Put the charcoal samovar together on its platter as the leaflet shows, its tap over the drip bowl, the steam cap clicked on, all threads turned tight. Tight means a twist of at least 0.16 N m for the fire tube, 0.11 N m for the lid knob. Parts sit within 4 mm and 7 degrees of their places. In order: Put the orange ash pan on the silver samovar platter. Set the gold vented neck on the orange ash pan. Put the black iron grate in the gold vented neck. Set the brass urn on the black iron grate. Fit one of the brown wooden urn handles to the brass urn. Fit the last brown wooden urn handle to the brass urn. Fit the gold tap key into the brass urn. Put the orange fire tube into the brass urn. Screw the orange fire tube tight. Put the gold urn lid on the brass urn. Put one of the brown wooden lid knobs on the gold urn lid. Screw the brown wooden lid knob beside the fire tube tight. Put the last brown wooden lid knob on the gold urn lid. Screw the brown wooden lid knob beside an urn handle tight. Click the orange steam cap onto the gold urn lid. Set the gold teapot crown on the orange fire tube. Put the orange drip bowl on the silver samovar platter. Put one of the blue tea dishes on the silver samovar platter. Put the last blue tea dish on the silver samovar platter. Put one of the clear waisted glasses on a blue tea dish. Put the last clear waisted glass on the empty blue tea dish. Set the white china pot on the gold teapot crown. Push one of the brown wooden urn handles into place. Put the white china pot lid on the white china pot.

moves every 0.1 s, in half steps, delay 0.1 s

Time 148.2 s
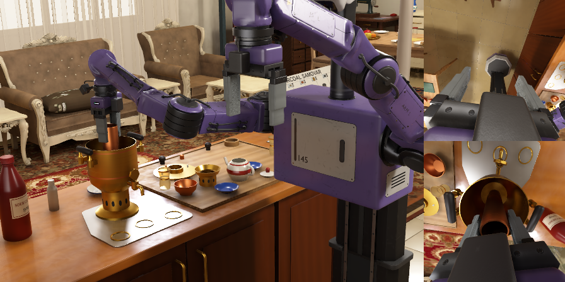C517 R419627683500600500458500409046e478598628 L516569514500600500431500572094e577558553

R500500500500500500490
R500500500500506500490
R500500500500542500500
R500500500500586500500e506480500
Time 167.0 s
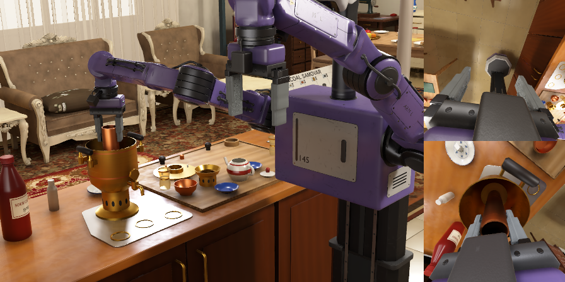C517 R420628682500600501599500486048e484577630 L517569514500600500431500572094e577558553

hold
hold
hold
R498528502498510500500
R498528502498516500500
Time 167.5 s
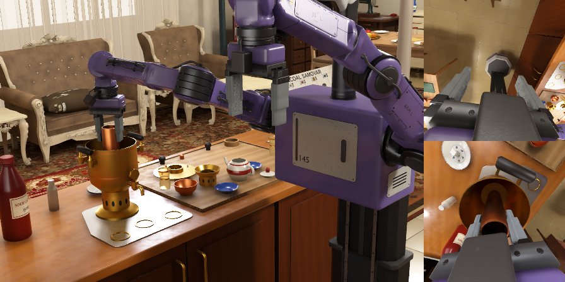C517 R420628682500600501598500480048e484577630 L517569514500600500431500572094e577558553

hold
hold
hold
hold
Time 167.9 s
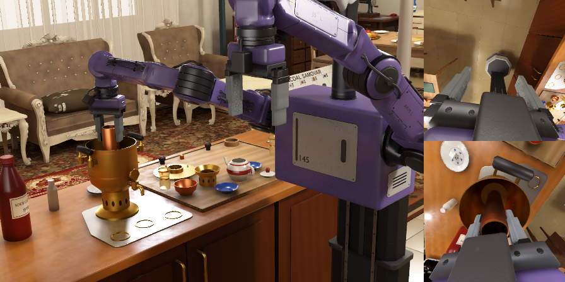C517 R420628683500600501597500474048e484577630 L517569514500600500431500572094e577558553

R498520502
R498514502
R498506502
R498500502
R498498502
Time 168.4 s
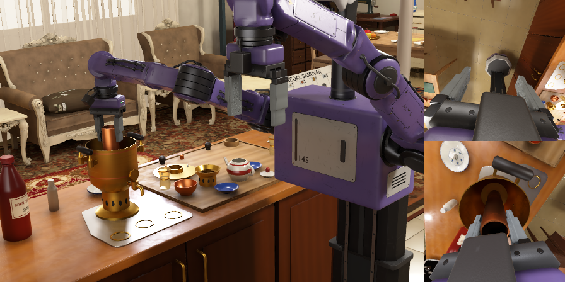C517 R420628683500600501597500474048e485577630 L517569514500600500431500572094e577558553

hold
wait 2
R500494502
R500488502
R500484502
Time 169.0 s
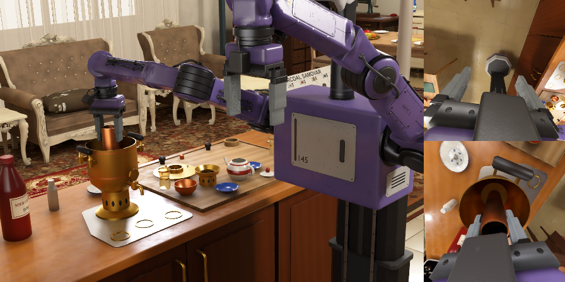C517 R420628683500600500596500473048e485576630 L517569514500600500431500572094e577558554

R502480500500502500500
R502474500
R504472498e504496500
R506474498
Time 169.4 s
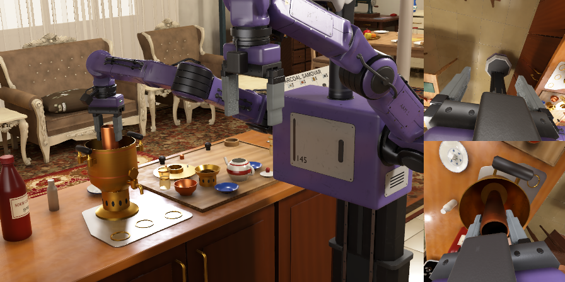C517 R419627683501600500596499472048e485575631 L516569514500600500431500572094e577558554

hold
R506488500500502500500
R504490500
hold
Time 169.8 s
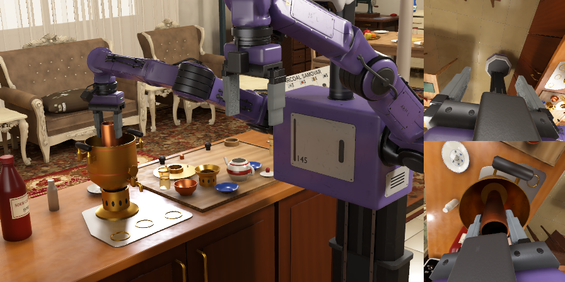C517 R419625683500600500596500472048e485575630 L516569514500600500431500572094e576558553

hold
hold
R508492497
R508494497
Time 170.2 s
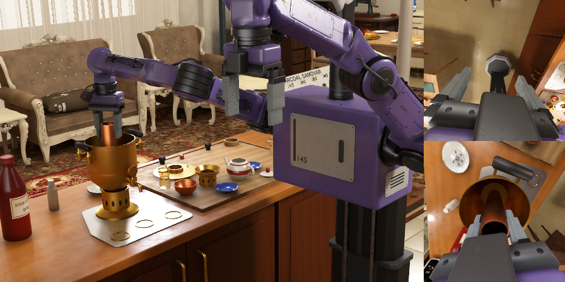C517 R419625683500600500596500471048e485575630 L516569514500600500431500572094e576558553

R510496497
R510496495
hold
hold
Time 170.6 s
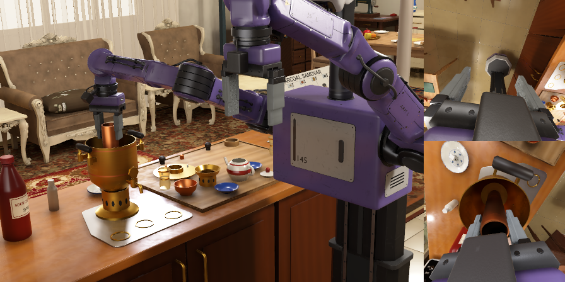C517 R420626683500600500596500471048e486576630 L516569514500600500431500572094e576558553

R506490498
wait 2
R504490500
R504492500
R504496500500498500500
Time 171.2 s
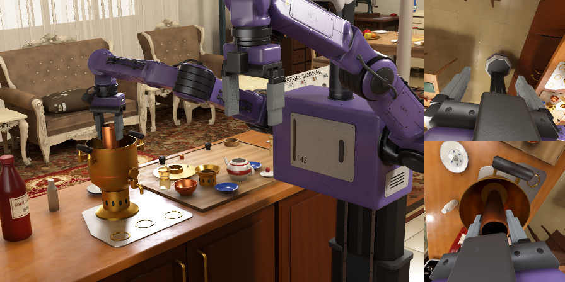C517 R420627682500600500596500471048e486576630 L516569514500600500431500572094e576558553

R504498500
R504500500
R504490500
R506490500
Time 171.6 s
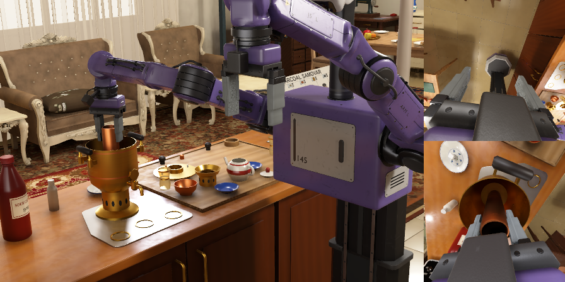C517 R420628683500600501596500472048e486576629 L516569514500600500431500572094e576558553

R506494500
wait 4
R504490500
R504490500500500500500
hold
hold
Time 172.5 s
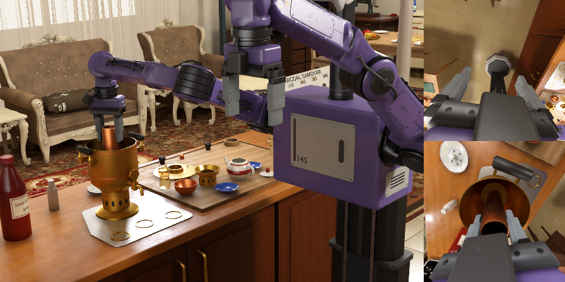C517 R420628683500600501596500472048e486576629 L516570514500600500431500572094e576558553

R504488500
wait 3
R504488500500500500512
R504498500
R506502500
R502500500
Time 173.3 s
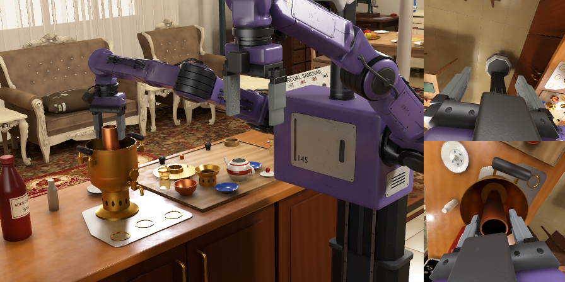C517 R420626683500600501596500472060e486575630 L517569514500600500431500572094e576558553

R500480500
R498452500
R502426500e510466519
R504416504498502500500e510462523
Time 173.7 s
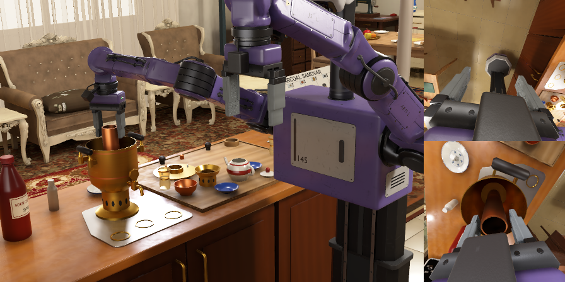C517 R420623683500600501596500472060e486574630 L516570514500600500431500572094e576558553

R509420511498506500512e508464523
R512448527500514500500
R519482545500524500500
R529512562500534500500
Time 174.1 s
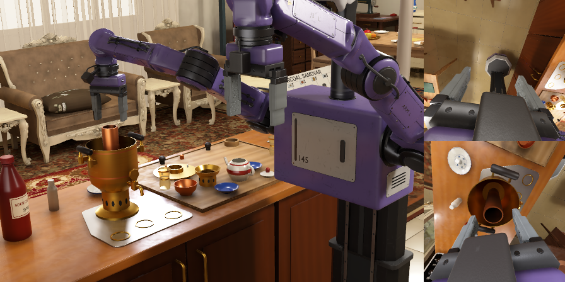C517 R421612685500600500595500469072e488569634 L517569514500600500431500572094e577558553

R538530577500542500500e483508513
R543538587500548500500e477514516
R547540593500550498500e471518520
R545542595500552500500e470516524
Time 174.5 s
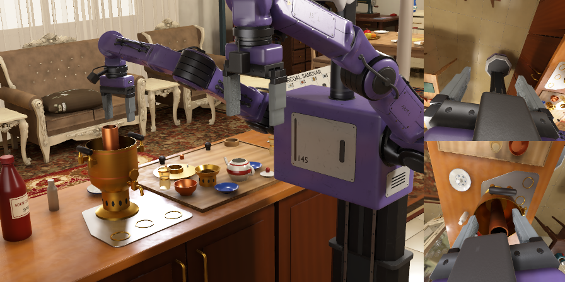C517 R427616696500600500586500449072e486569636 L516569514500600500431500572094e577558553

R545542595502552500500e468516531
R545542595502552500500e468514533
R547540593502550500500e467516539
R547540593500550500500e465514543
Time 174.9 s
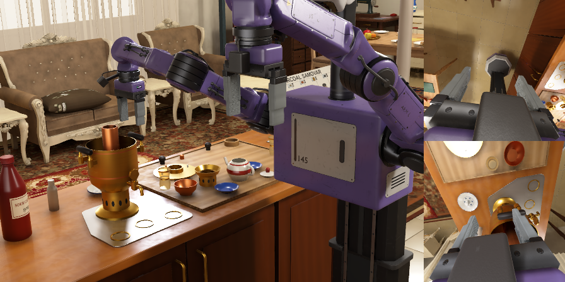C517 R434623711500600500568500427072e481571640 L516569514500600500431500572094e576559553

R547540593500550500500e464516549
R547542595500552500500e464516555
R547542595502552498500e466516559
R547542595502552500500e469516563
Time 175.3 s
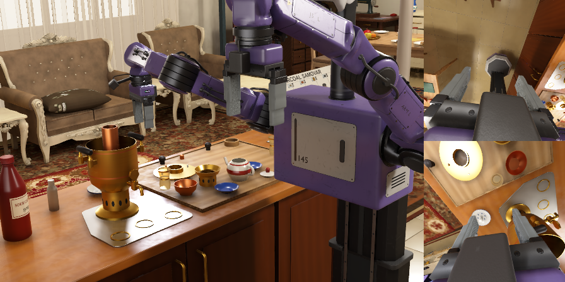C517 R441629725500600499546499411072e475573648 L517569514500600500431500572094e576558553

R547540593502550500500e469516567
R547540593502550500500e471518570
R547540593500550500500e474518574
R545546595500552500500e476522578
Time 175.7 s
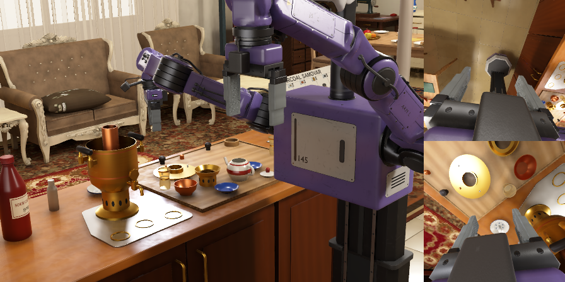C517 R448635740501600500520500402072e470576658 L516569514500600500431500572094e576558553

R545552593500552500500
R543572591502550500500
R540594583502544500500
R535614568502536500500e481552570
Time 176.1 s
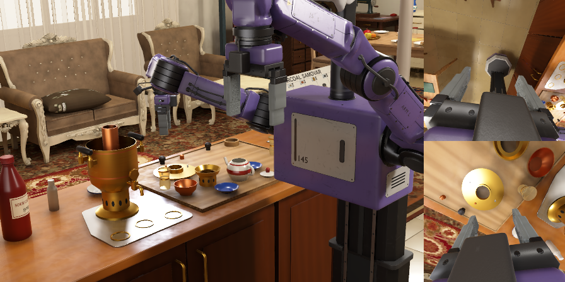C517 R455644754501600499493499400072e467579670 L516569514500600500431500572094e576558553

R526628550502528500500e482558558
R516620531e485554541
R509602515502510500500e488544527
R504576506e491534517
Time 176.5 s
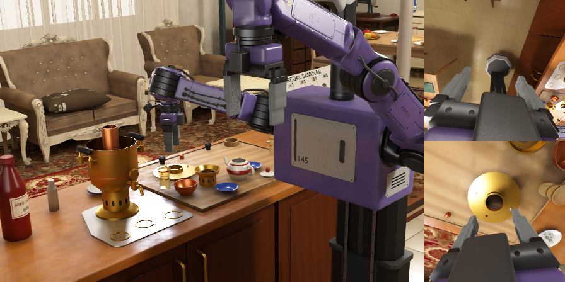C517 R459663762501600500478500403072e464587681 L516569514500600500431500572094e576559553

R504552500
R502532500
hold
hold
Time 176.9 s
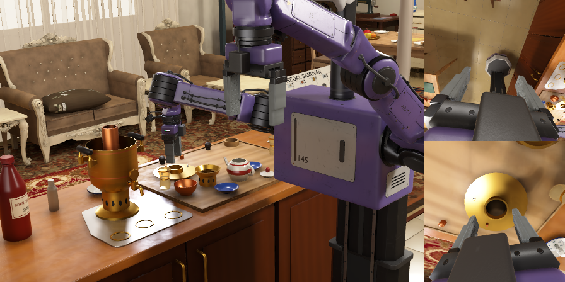C517 R459672763501600500477500403072e463591683 L516569514500600500431500572094e576558553

hold
hold
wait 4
R502514496
R503530492
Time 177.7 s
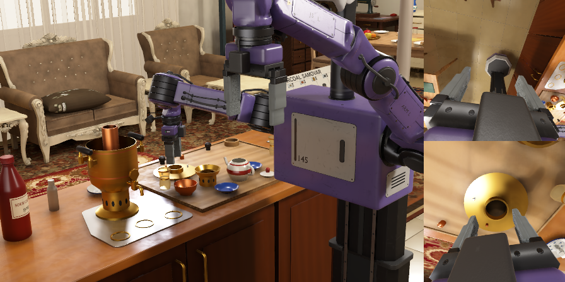C517 R459672763501600500477500403072e463591683 L516569514500600500431500572094e576558553

R505544492
R504548494
R502542498
R500532498
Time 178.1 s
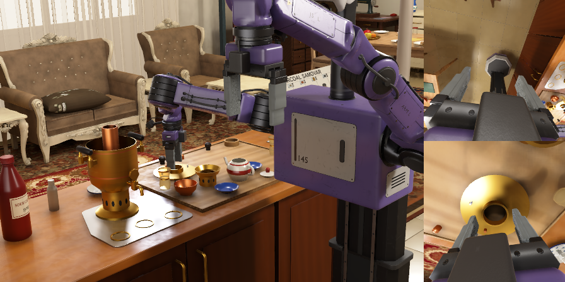C517 R460677762501600500477500403072e463593683 L516569514500600500431500572094e576558553

R502520500
hold
hold
R500500500500500500460
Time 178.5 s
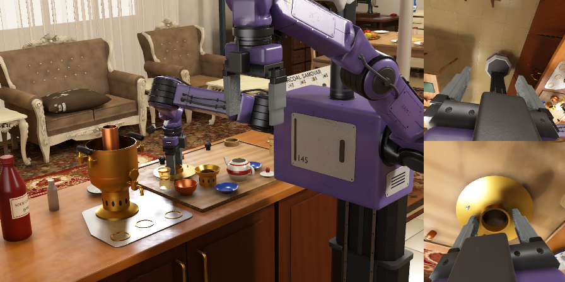C517 R460682762501600500477500403072e463594684 L516569514500600500431500572094e576558553

R500500500500500500460
R500498500500500500460
R500498500500500500490
R500498500500500500490
R500498500500500500490
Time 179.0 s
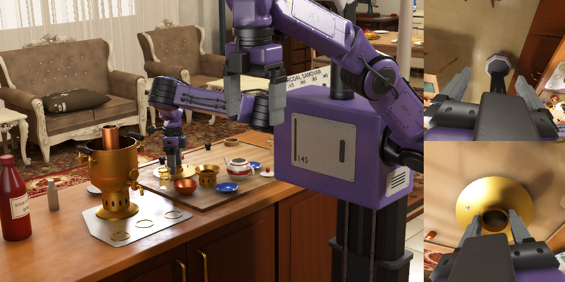C517 R460682762501600500477500403057e463594684 L516569514500600500431500572094e576558553

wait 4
R500478500e500498494
R500454500e501488490
R500418500e505472482
R500388500e508458479
R502362498e512448477
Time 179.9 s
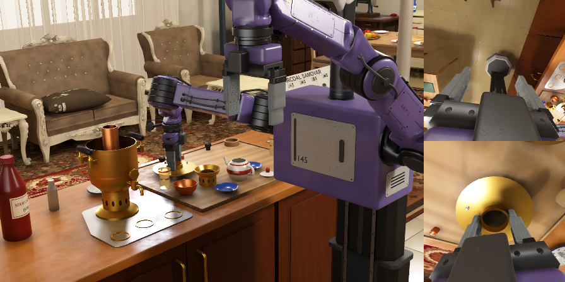C517 R460677762501600500477500403057e463593683 L516569514500600500431500572094e576558553

R500348498e514444479
R500344496500496500500e519440481
R497346492500490500500e521440482
R493354483500480500500e522442478
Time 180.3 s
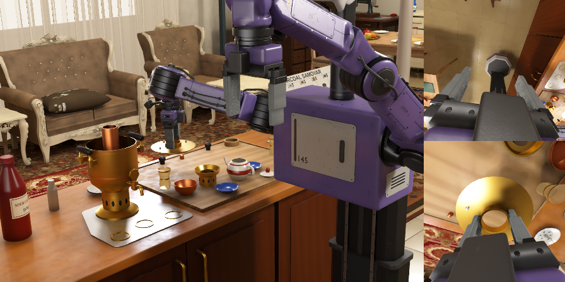C517 R459655761501600500477500403057e465585679 L516569514500600500431500572094e576558553

R488366473500468500500e522448472
R483396465500458500500
R481426459500452500500
R479454458500450500500
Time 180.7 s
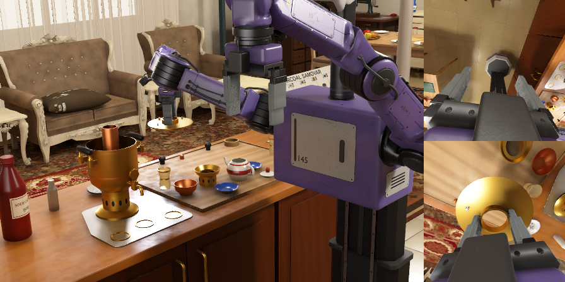C517 R458634758501600500491500400057e468576675 L516569514500600500431500572094e576559553

R479472456498450500500
R479480456498450500500e505494463
R479482456498450500500
R479480456500450500500
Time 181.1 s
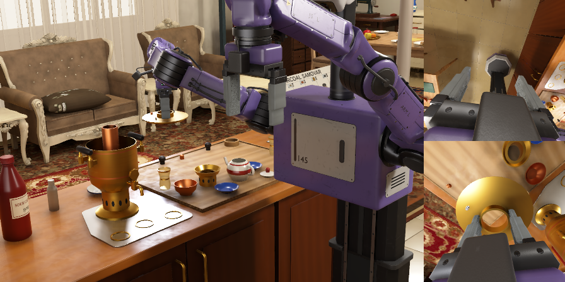C517 R454629752501600500517500402057e470573669 L516569514500600500431500572094e576559553

R479480456500450500500
R479480456500448500500
R479480456500448500500e507496465
R481480457498448500500e508498467
